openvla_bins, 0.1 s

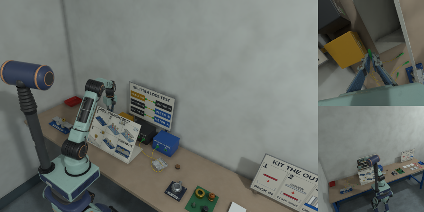R -398 74 1727, -9 84 53, -68 34 -65, 9. Base. Camera 1977, 8 -85 -53

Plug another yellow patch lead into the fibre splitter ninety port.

147 136 119 127 131 131 0 128 128 128
